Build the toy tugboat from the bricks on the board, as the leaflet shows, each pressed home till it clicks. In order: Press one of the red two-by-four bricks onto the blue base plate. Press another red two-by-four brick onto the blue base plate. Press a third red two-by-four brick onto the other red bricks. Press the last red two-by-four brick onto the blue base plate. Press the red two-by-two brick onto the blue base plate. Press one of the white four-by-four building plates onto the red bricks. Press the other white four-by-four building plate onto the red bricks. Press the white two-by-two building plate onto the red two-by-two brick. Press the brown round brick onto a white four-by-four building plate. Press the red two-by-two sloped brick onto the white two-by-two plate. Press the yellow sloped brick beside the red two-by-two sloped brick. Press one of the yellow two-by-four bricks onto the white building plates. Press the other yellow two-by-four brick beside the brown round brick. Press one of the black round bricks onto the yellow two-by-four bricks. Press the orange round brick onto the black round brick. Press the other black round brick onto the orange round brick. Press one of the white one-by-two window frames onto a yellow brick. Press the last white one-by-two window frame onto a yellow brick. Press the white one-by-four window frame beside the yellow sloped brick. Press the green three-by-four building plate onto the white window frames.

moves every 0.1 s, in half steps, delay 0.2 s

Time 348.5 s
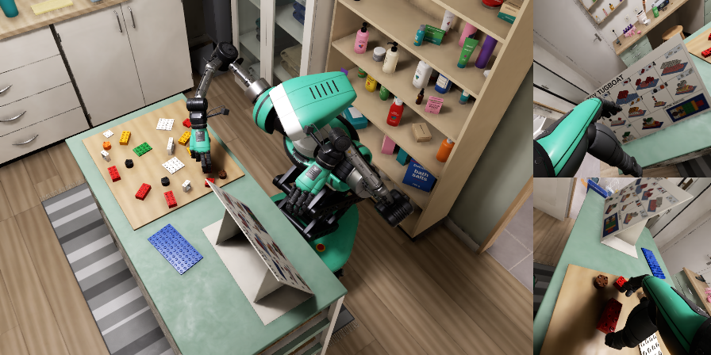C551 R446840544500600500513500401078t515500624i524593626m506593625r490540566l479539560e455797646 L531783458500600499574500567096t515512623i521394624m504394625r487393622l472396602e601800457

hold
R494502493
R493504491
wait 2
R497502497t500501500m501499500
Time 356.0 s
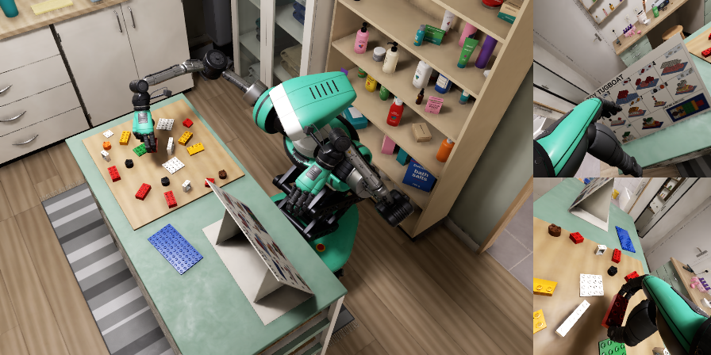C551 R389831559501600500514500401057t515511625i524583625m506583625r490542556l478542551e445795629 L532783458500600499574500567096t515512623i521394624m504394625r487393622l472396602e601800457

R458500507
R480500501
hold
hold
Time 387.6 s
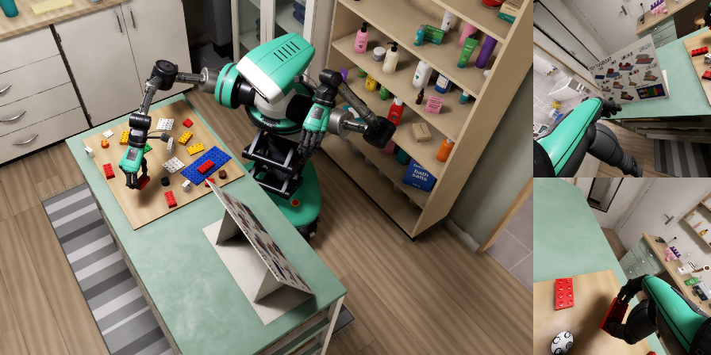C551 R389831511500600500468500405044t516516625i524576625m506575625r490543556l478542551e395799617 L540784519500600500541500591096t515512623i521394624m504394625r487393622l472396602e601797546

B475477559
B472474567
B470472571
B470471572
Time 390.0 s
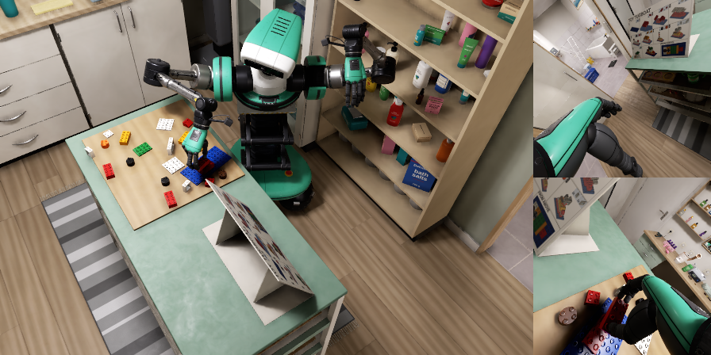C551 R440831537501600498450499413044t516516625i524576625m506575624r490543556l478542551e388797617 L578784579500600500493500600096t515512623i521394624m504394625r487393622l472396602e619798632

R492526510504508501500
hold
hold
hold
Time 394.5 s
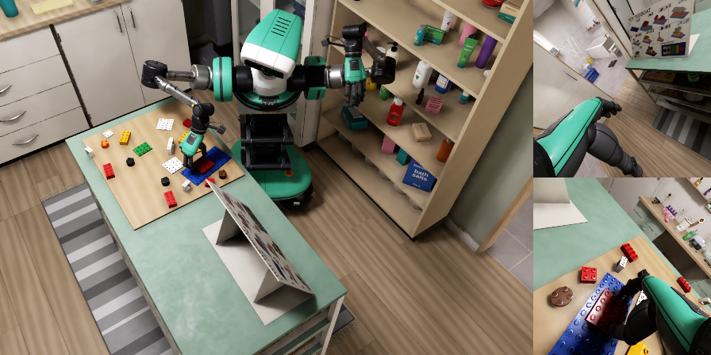C551 R437843545511599509438514423046t515514625i523575624m506574624r490543556l478542551e385802619 L578784579501600500493500600096t515512623i521394624m504394625r487393622l472396602e619798632

R499490498t500497500i500503500m500503500
R499478496t500492500i500508501m500509501r500499502l500499503
R499470496t500489500i500514501m500514501r500498506
R499478496t500492500i500511501m500511501l501498506
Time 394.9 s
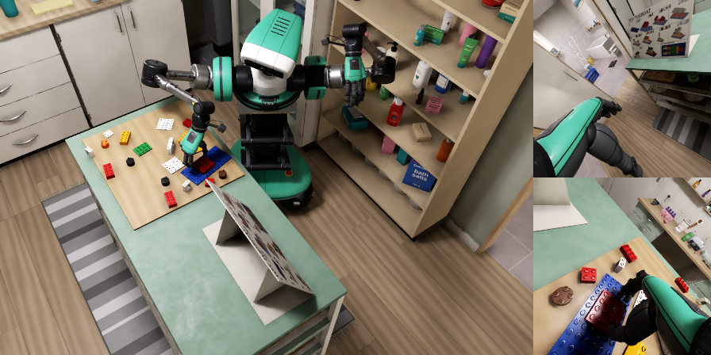C551 R438841545510599509438514423051t515512625i523578624m506578624r490543556l478542551e385801619 L578784580500600500493500600096t515512623i521394624m504394625r487393622l472396602e619798632

Ri500505500l500499503
Rr500500502l500500503
Rr500500502l500500502
Rt500501500r500500502
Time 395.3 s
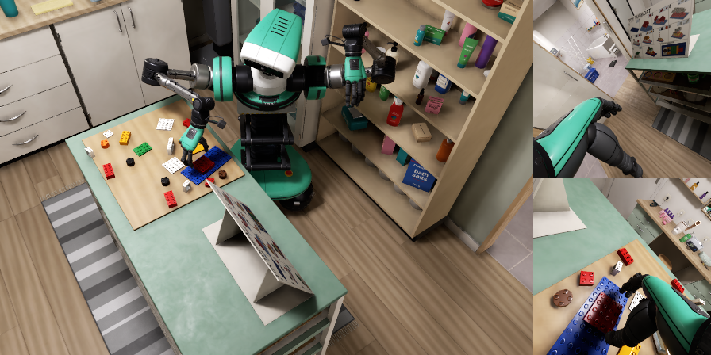C551 R438836545510599509438513423072t515503625i523590626m506590625r490541562l478540556e386799620 L578784580500600500493500600096t515512623i521394624m504394625r487393622l472396602e619797632

Rr500500502
Rt504503501i500504499m500501500
Rt531520499i501515497m500511501r500497505l500500502
Rt553546486i502533488m500531498r498507534l500499513
Rt550568468i503543478m499545490r494548555l493520540
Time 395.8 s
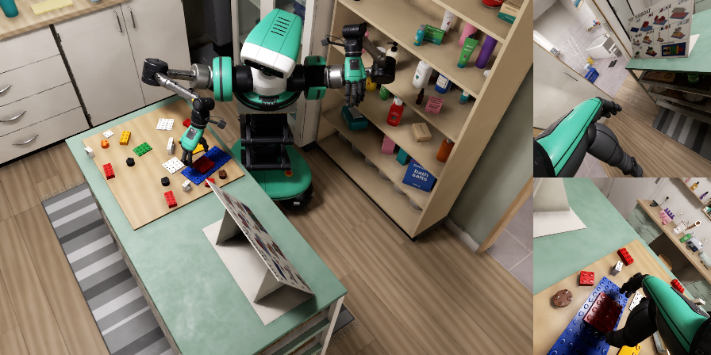C551 R438836545510599509438513423072t516504625i523591625m506590625r490540565l478540558e386799620 L578784579500600500493500600096t515512623i521394624m504394625r487393622l472396602e619798632

Rt518576455m498544481r491594535l484562539
Rt488561460i501517487m498532480r493596498l479577515
Rt481534477i500508492r499554482l486560490
Rt491509494i499501499m500505495l496524487
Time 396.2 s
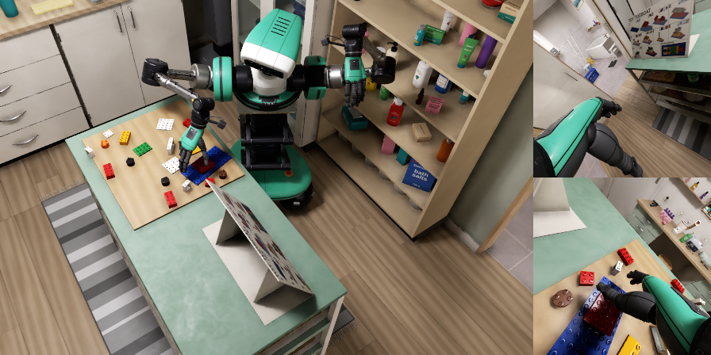C551 R438837545510599509438513423050t576570597i526634606m505636617r483584622l473559599e386799620 L578784579500600500493500600096t515512623i521394624m504394625r487393622l472396602e619798632

Rt497494506i493480516m500478515r501492506
Rt495479513i490446528m499430519r503455517l502483509
Rt483466512i493419522m501401487r506414497l511442509
Rt471457503i498429507m502420458r507416460l517425480
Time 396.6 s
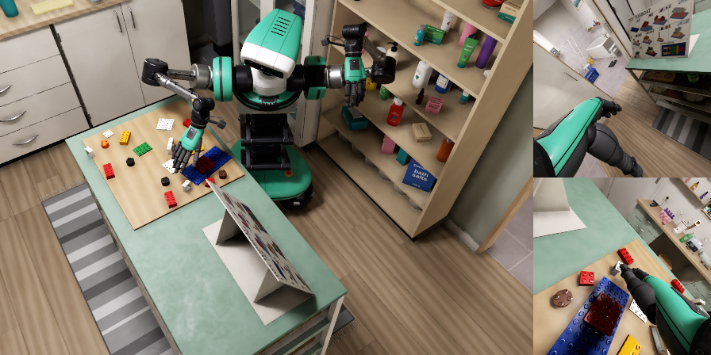C551 R438837545510599509438513423026t559600576i525636605m504647609r482636605l459617591e386799620 L578784579500600500493500600096t515512623i521394624m504394625r487393622l472396602e619798632

Rt471462494i500458497m503462456r505450447l514444461
Rt480477494i500486497
Rt491489496i500497499m500498493l504497485
Rt493495497m500500495r500500497l501500494
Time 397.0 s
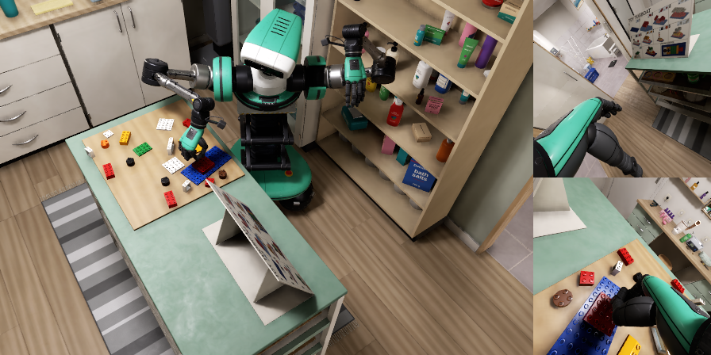C551 R438837545510599509438513423000t533557585i517551625m506545584r490541579l474541578e386799620 L578784579500600500493500600096t515512623i521394624m504394625r487393622l472396602e619798632

R500504500492500508500t497498498e509488495
R506504507475500523500t497499499r500500499
R508508512467502530500t499499498l500500499
R508512512469502529500
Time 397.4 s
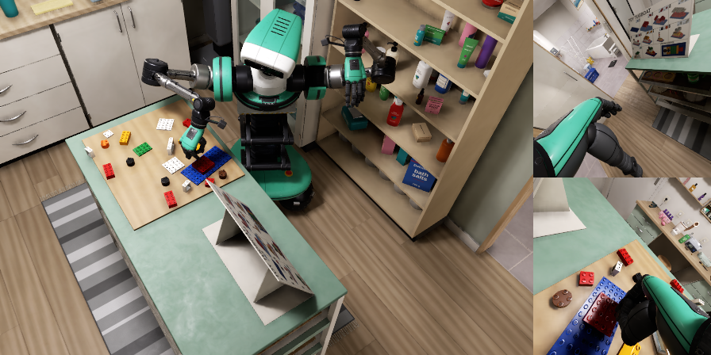C551 R438837545508599507437510423000t523545582i517548625m506544575r490540567l478539561e386799620 L578784579500600500493500600096t515512623i521394624m504394625r487393622l472396602e619798632

R504522507479500520500t500500499
R501528502
R499534498498500501500
R497538497
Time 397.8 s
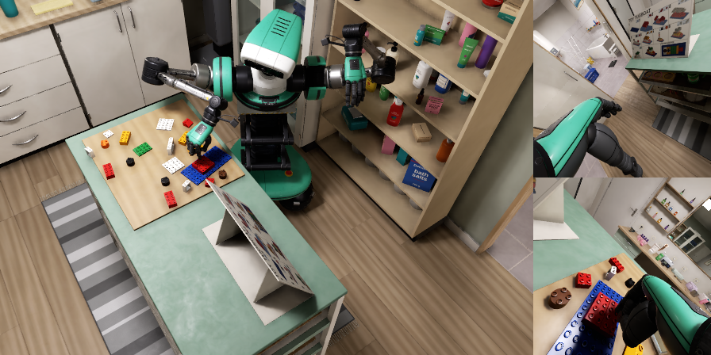C551 R439838547488598486438482424000t521544580i517548625m506544574r490540566l478539560e386798620 L578784580500600500493500600096t515512623i521394624m504394625r487393622l472396602e619798632

R497540497
R497544497
R495548495
hold
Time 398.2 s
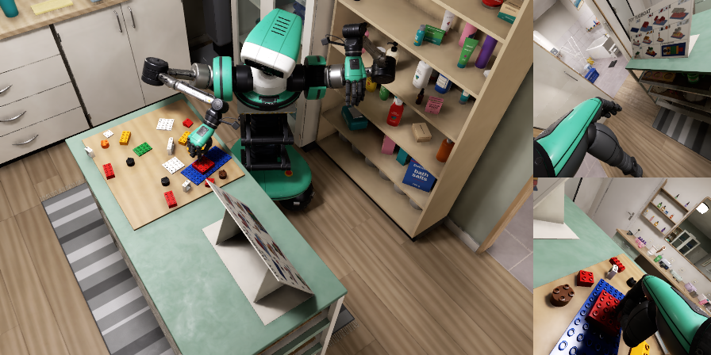C551 R439842547487597481438477425000t521544580i517549625m506544574r490540566l478539560e386799620 L578784580500600499493501600096t515512623i521394624m504394625r487393622l472396602e619798632

R495540495
R495524495i500498499
R494516493
hold
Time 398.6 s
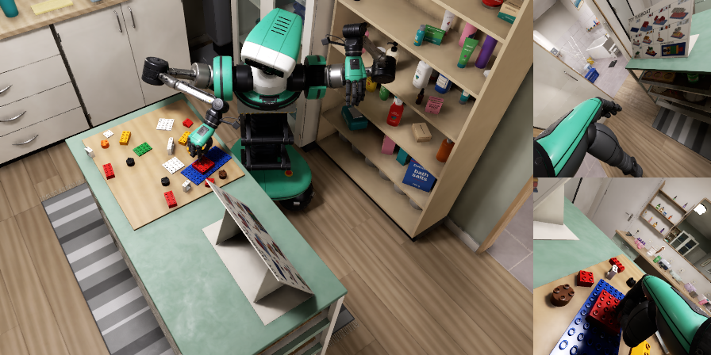C551 R439842548486597480438476425000t521544580i517549625m506544574r490540566l478539560e386799620 L578784580500600499493501600096t515512623i521394624m504394625r487393622l472396602e619798632

Ri500497499
Ri500498500
hold
R497512497
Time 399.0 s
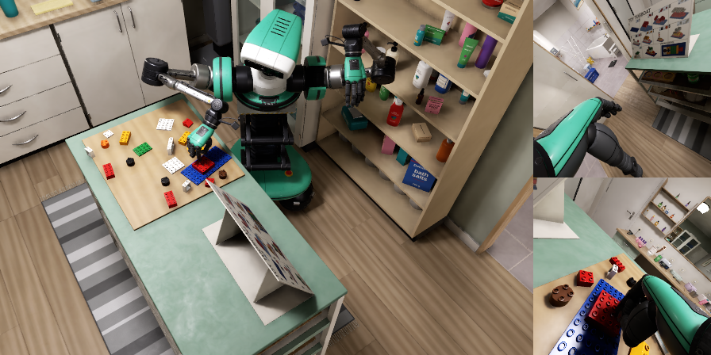C551 R439842547487598482438478425000t521544580i517548624m506544574r490540566l478539560e386799620 L578784580501600500493500600096t515512623i521394624m504394625r487393622l472396602e619798632

R497504497i500499500
R499498496
R499496496
R498488499i500501500
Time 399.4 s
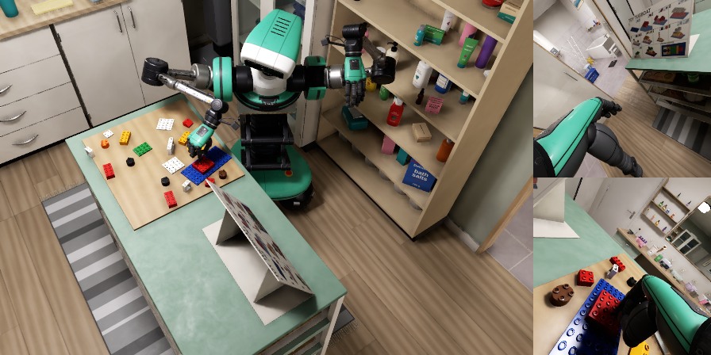C551 R439842547487598483438479424000t521544580i517547624m506544574r490540566l478539560e386799620 L578784579501600500493500600096t515512623i521394624m504394625r487393622l472396602e619798632

R498476499
R497472497
R497476497
R497484497
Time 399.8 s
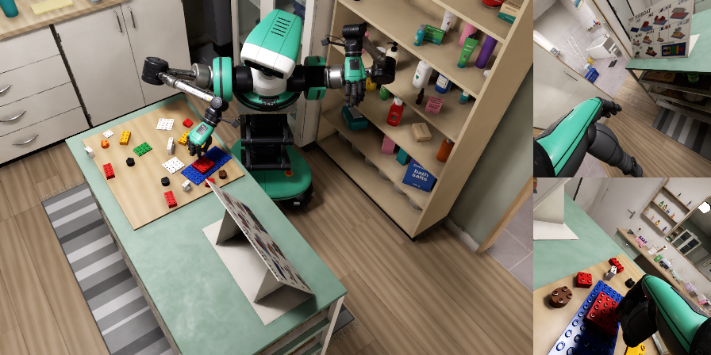C551 R439838547487598484438479424000t521544580i517547624m506544574r490540566l478539560e387797620 L578784580501600500493500600096t515512623i521394624m504394625r487393622l472396602e619798632

hold
hold
hold
hold
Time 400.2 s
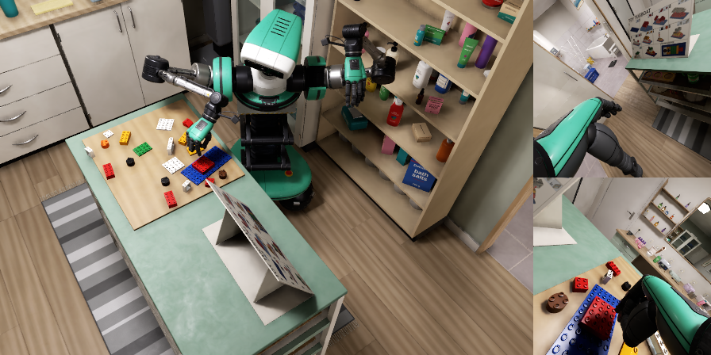C551 R439834547487598484438479424000t521544580i517548624m506544574r490540566l478539560e387796621 L578784579500600500493500600096t515512623i521394624m504394625r487393622l472396602e619798632

Ri500499500
Rt500500508i499507502m500500504
Rt498493528i500526505m499504522
Rt496469542i501545503m499527543l501500500
Rt494446533i504543499m500552544
Rt496452516i505532496m501555527
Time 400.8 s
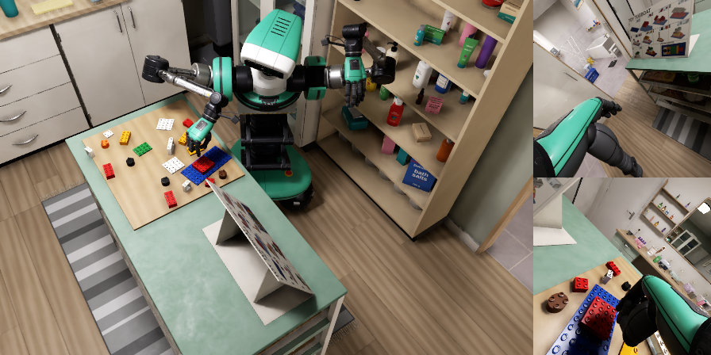C551 R439834547487598484438479424000t521544590i516556627m506543581r490540566l478539560e387796621 L578784579500600500493500600096t515512623i521394624m504394625r487393622l472396602e619798632

Rt498473501m501533507
Rt500490498i504511497m501517500
hold
hold
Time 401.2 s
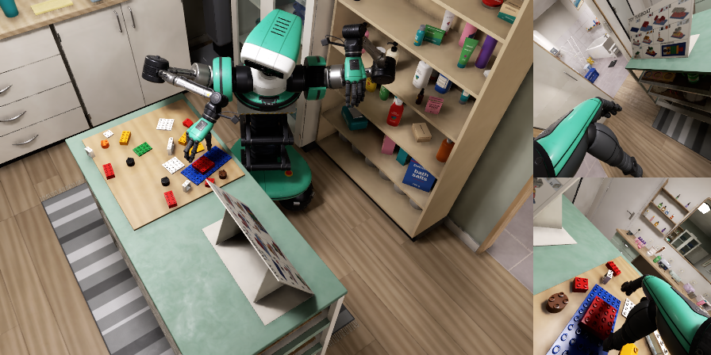C551 R439834547487598484438479424094t515491624i521600626m506599626r490540566l478539560e387796621 L578784579500600500493500600096t515512623i521394624m504394625r487393622l472396602e619798632

hold
R487502475504484499500t500509501i500494501m500494500
R474500449508466498500i500489501m500489500
R462498430510452497500i500490500m500488500
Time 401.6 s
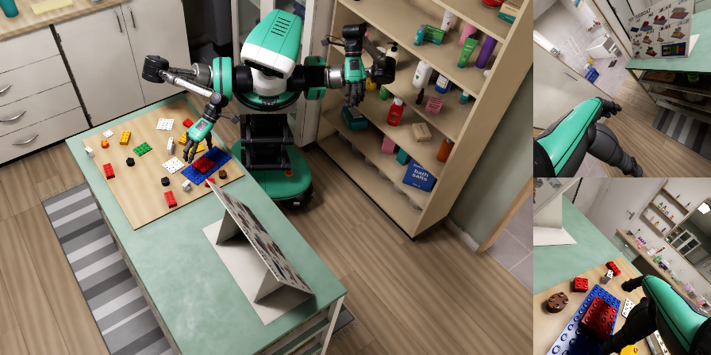C551 R439834547487598484438479424096t515488623i524605625m506606625r490540566l478539560e387796621 L578784579500600500493500600096t515512623i521394624m504394625r487393622l472396602e619798632

R454498417512442499500t499505500m500495500
R452496409512438499500m500497500
R454496409512436497500t500508501m500497500l501500499
R454496409512436497500t500501500m500499500l501500500e515494471
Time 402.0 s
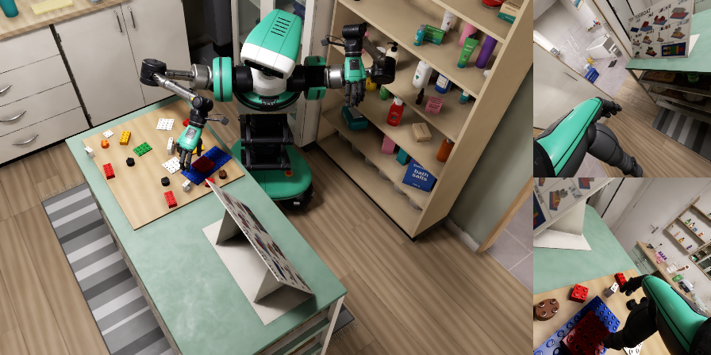C551 R432833534492599488466486407081t515498624i524593625m506594625r490540566l478539560e383803623 L577784579500600500493500600096t515512623i521394624m504394625r487393622l472396602e619798632

R454496407510438497500e525490456
R454498409510440497500
R460500416510442497500
R472514437505458496500
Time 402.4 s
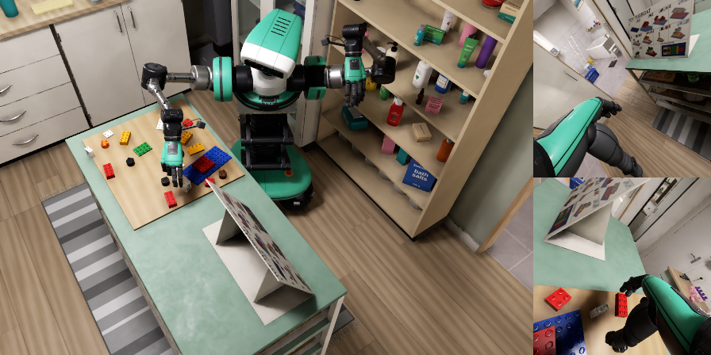C551 R422831516498600496511496401077t515502625i524593625m506593625r490540566l479539560e386803616 L578784579501600500493500600096t515512623i521394624m504394625r487393622l472396602e619798632

R484528463501478498500
R491522482
hold
hold
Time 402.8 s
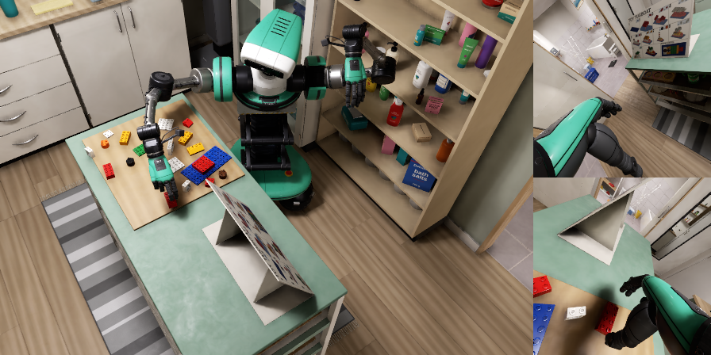C551 R416833504500600501541501409078t515501624i524593625m506593625r490540566l479539560e394804603 L578784579500600500493500600096t515512623i521394624m504394625r487393622l472396602e619798632

hold
R496506493
hold
hold
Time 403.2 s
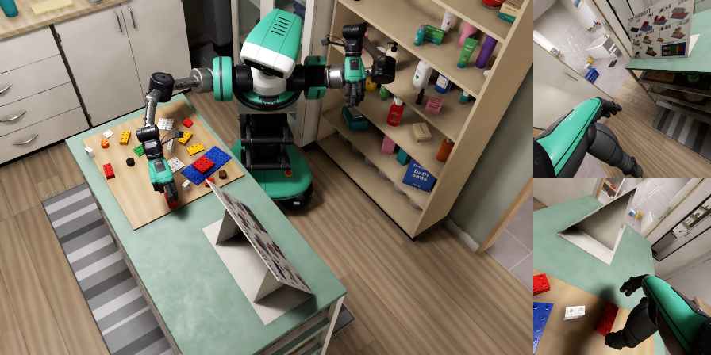C551 R416834503500600500541500409078t515500624i524593625m506593625r490540566l479539560e394804603 L578784579500600500493500600096t515512623i521394624m504394625r487393622l472396602e619798632

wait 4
R498502492
hold
R498504494
hold
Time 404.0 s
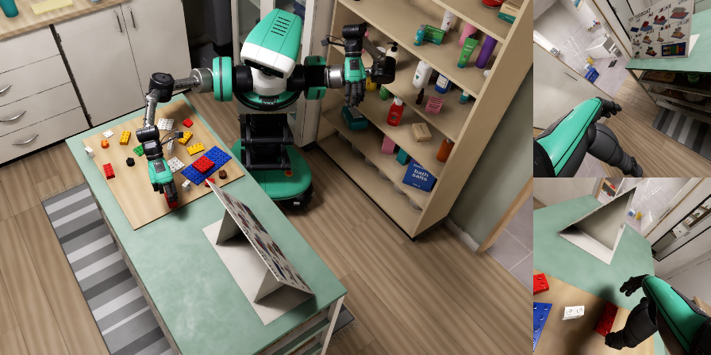C551 R416834503500600500541500409078t515500624i524593625m506593625r490540566l479539560e394804603 L578784579500600500493500600096t515512623i521394624m504394625r487393622l472396602e619798632

R496506495t500502500i500498500m500498500
R495518497t500505500i500497500
R493534498t500501500i500498500
R493542498501498498500
R495542497t500499500
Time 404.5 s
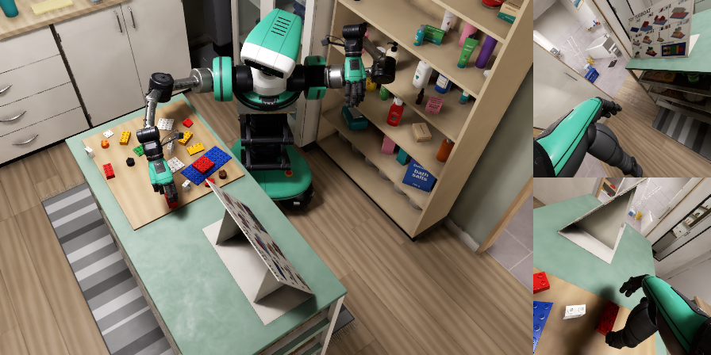C551 R416836503500600500541500409073t515503624i524591625m506592625r490540566l479539560e394805603 L578784579500600500493500600096t515512623i521394624m504394625r487393622l472396602e619798632

R496538495
R496532495500500500500
R496522495
hold
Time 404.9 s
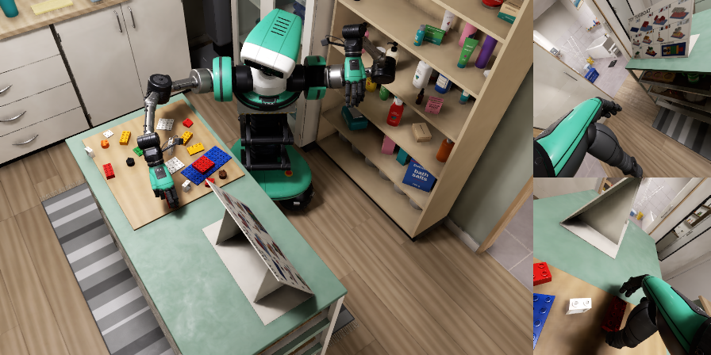C551 R415843504501600500542500409074t515503624i524591625m506592625r490540566l479539560e392808604 L578784579500600500493500600096t515512623i521394624m504394625r487393622l472396602e619798632

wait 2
Rt500505500i500494500m500495500
hold
Rt500505500i500494500m500495500
Rt500505500i500494500m500495500
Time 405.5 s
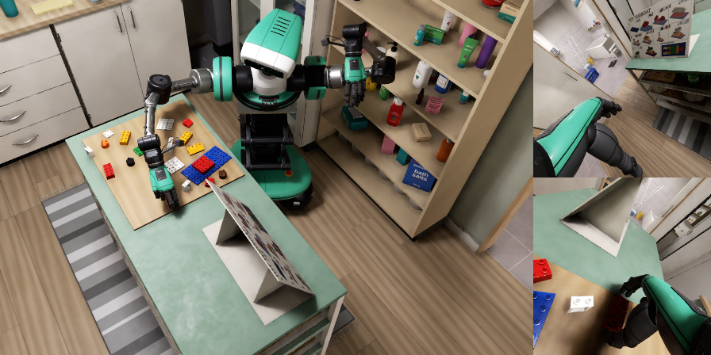C551 R415846504500600500542500409072t515503624i524590625m506591625r490540566l479539560e391808605 L578784579500600500493500600096t515512623i521394624m504394625r487393622l472396602e619798632

Rt500505500i500494500m500495500
Rt500499500i500499500m500495500
Rt500501500m500499500
Rt501513499i499494500m500495499r500500499l500500499
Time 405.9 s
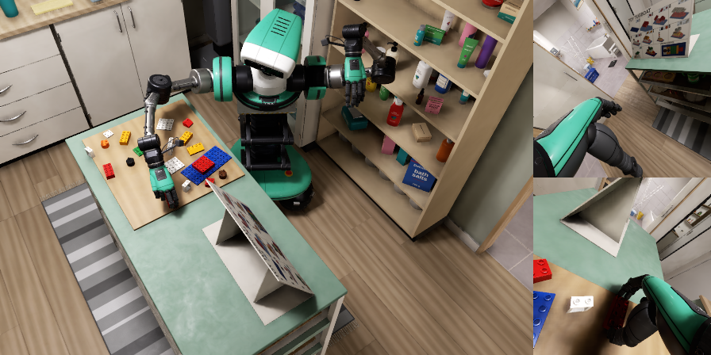C551 R415846504500600500542500409061t515508624i524584625m506585625r490540566l479539560e391808605 L578784579500600500493500600096t515512623i521394624m504394625r487393622l472396602e619798632

Rt502527497i499488499m500490498r500500497l500500497
Rt502536493i499483498m500485496l501500497
Rt502533494r500500497
Rt502527495m499486497r500500497l501501497
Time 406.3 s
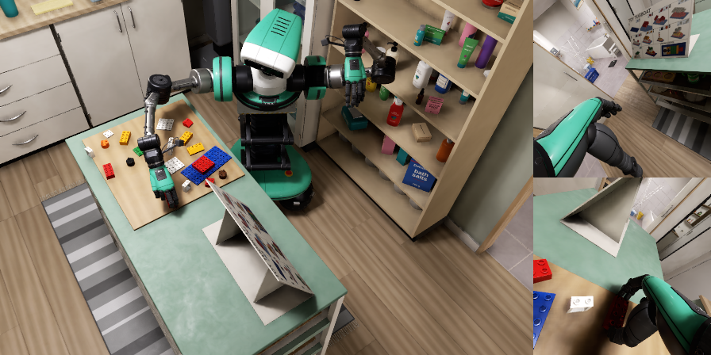C551 R415846504500600500542500409058t515510624i523582625m506582625r490540565l479539559e391808605 L578784579500600500493500600096t515512623i521394624m504394625r487393622l472396602e619798632

Rt502523496m499487498
Rt503524495i499488498r500500497
Rr500501497l500500498
hold
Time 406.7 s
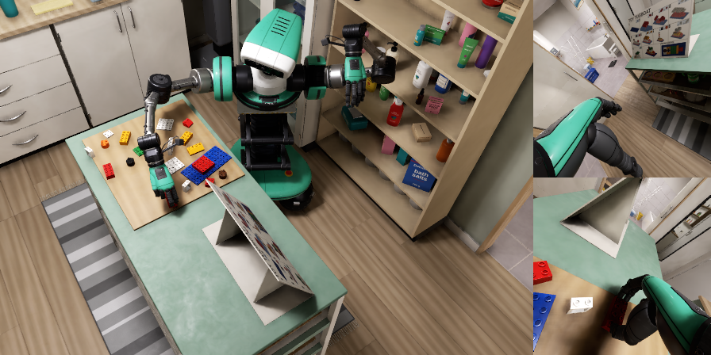C551 R415844504501600500542499409047t513516624i524577625m506579625r490540561l479540555e391808605 L578784580500600500493500600096t515512623i521394624m504394625r487393622l472396602e619798632

hold
R496506493500500500500t504526494i499487498m500487496r500501499l500501499
Rt504528494m500486497
hold
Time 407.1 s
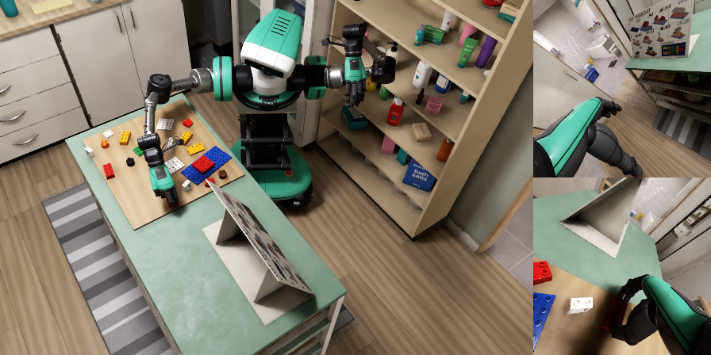C551 R415844504501600499542499409047t513516624i524577625m506579625r490541558l479540553e391808605 L578784580500600500493500600096t515512623i521394624m504394625r487393622l472396602e619798632

Rt504530493i498486498m499485496r499501499l500501499
R496504495t504531492m499484495
Rt501520493m500487496r500501499l500501499
Rt501520493r500501499
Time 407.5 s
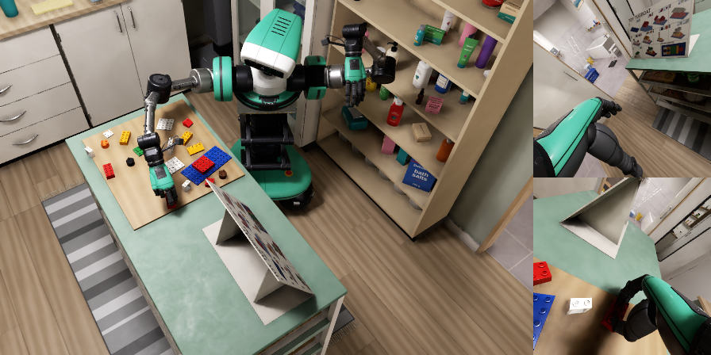C551 R415844504501600499542499409029t517527623i523564623m506577625r490542557l478541552e391808605 L578784580500600500493500600096t515512623i521394624m504394625r487393622l472396602e619798632

hold
hold
R496504495
hold
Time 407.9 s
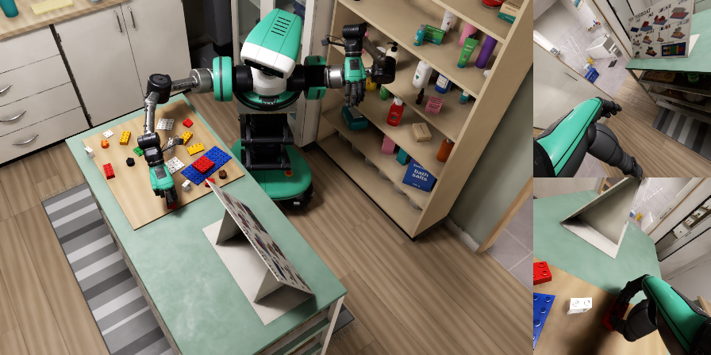C551 R415844504500600499542499409029t518527623i523565624m506577625r490543556l478542551e391808605 L578784580500600500493500600096t515512623i521394624m504394625r487393622l472396602e619798632

hold
hold
Rt499517495i500498499m500486496
Rt498505499i500506501m500494498r500499502l501499502
Rt497486502i501519502m501506500r500498506l500499503
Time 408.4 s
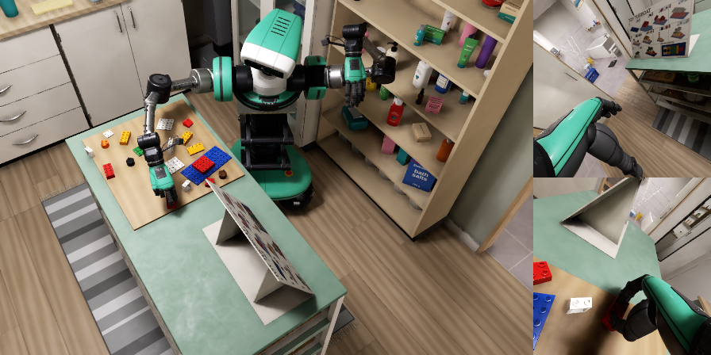C551 R415844504500600499542499409029t519528623i523565624m506578625r490543556l478542551e391808605 L578784579500600500493500600096t515512623i521394624m504394625r487393622l472396602e619798632

Rt496477501i501525502m501513500r500498508l501498507
Rt496473500i501520500m501515500
Rt498482499r500500504
Rt499493500i500503500m500503500r500500502l500500502
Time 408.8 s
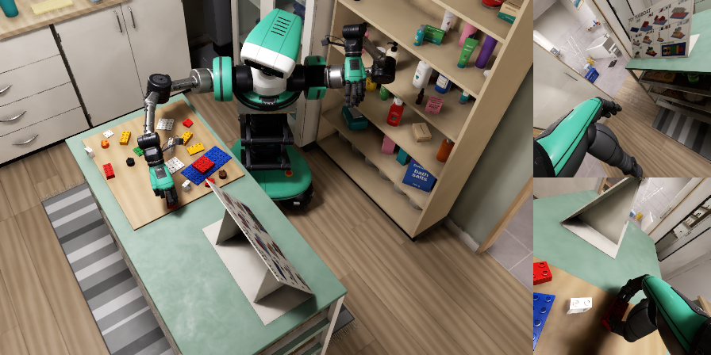C551 R415844504500600499542499409050t517518625i524582626m506583625r490541562l478540555e391808605 L578784579500600500493500600096t515512623i521394624m504394625r487393622l472396602e619798632

Rt500500501l500499501
hold
hold
R498508494
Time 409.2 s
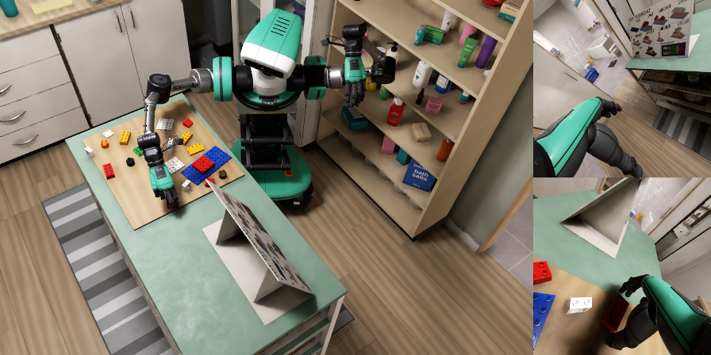C551 R415844504500600499542499409076t514501624i524592626m507592625r490540566l479539559e391808605 L578784579500600500493500600096t515512623i521394624m504394625r487393622l472396602e619798632

R498516492
R498522492502500501500
R498518494
hold
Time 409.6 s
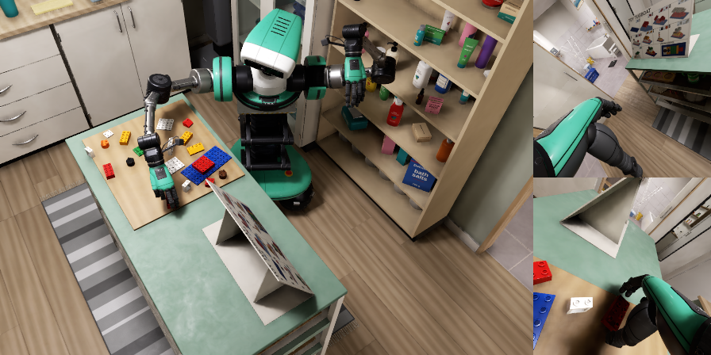C551 R415845504500600499542499409074t515502625i524592626m506592625r490540566l479539559e391808605 L578784579500600500493500600096t515512623i521394624m504394625r487393622l472396602e619798632

hold
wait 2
Rt500501500i500497500m500496500
Rt500502500i500496500m500495500
Rm500495500
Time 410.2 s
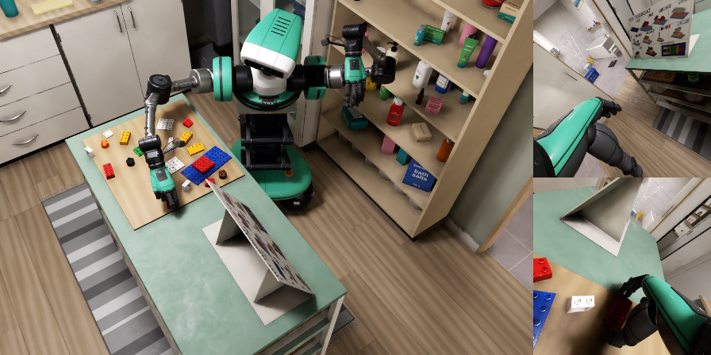C551 R415847504500600500542500409074t515502625i524592626m506592625r490540566l479539559e391809605 L578784579500600500493500600096t515512623i521394624m504394625r487393622l472396602e619798632

Rt500502500i500496500m500495500
Rt500502500i500496500m500495500
Ri500496500m500495500
Rt500502500i500496500m500495500
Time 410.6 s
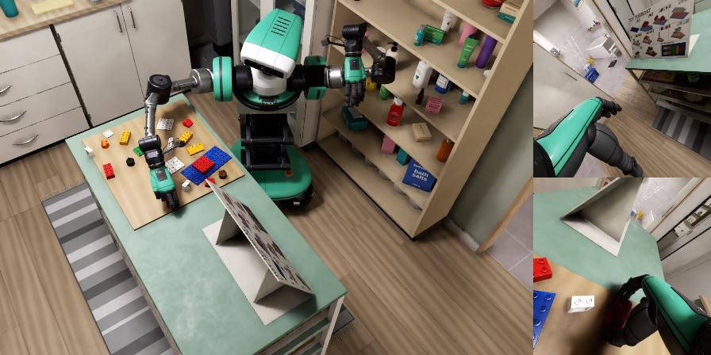C551 R415847504500600500542500409068t515504625i524587626m506586625r490540566l479539559e391809605 L578784579500600500493500600096t515512623i521394624m504394625r487393622l472396602e619798632

Rt500502500i500496500m500495500
Rt500498500i500495500m500500499
Ri500495500m500501500
Rt500508500i499497500m500496499r500500499
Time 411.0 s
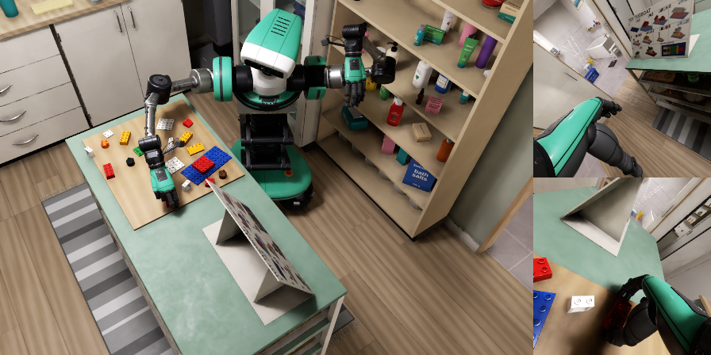C551 R415847504500600500542500409062t515505625i524583626m506581626r490540566l479539559e391809605 L578784579500600500493500600096t515512623i521394624m504394625r487393622l472396602e619798632

Rt501522499i499492499m500489498r500500497l500501498
Rt502534496i499487498m499483496l501500497
Rt502532495m499482495r500500497l501501497
Rt501533494i499489498m500477494r500500497l501501497
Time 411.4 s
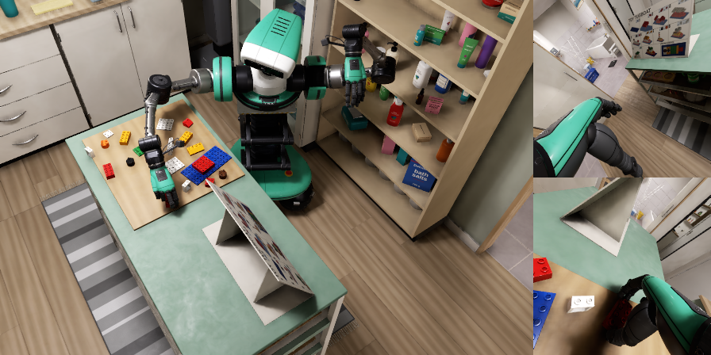C551 R415847504500600500542500409059t515505625i524579626m506581625r490540565l479539559e391809605 L578784579500600500493500600096t515512623i521394624m504394625r487393622l472396602e619798632

Rt500533493m501474493
Rr500500497l500500498
Rl500500498
Rr500501497l500500498
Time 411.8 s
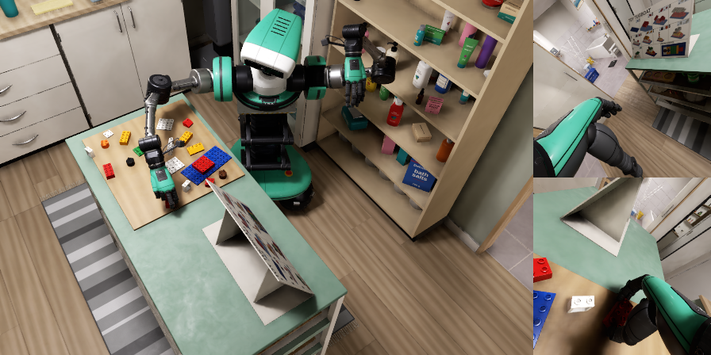C551 R415847504500600500542500409051t516510625i524570625m506582625r490540561l479540555e391809605 L578784579500600500493500600096t515512623i521394624m504394625r487393622l472396602e619798632

hold
Rr500501498l500501498
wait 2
R496504495r499501499l500501499
hold
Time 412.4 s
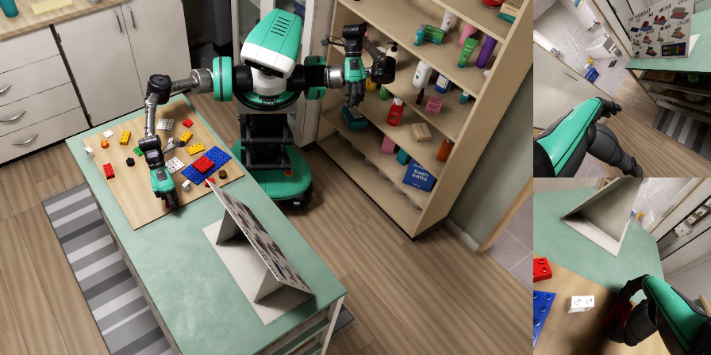C551 R415847504500600500542500409051t516510625i524570625m506582625r490542557l478541551e391809605 L578784579500600500493500600096t515512623i521394624m504394625r487393622l472396602e619798632

hold
Rt500529495i499494499m500479495r500501499
Rt500513499i499497499m500489498
Rt500499500i500501500m500499500r500499500
Rt500499500m500501500r500499501
Rt500499500i500502500m500502500
Rt500499500i500503500m500502500
R496504495t500497500i500505500m500503500
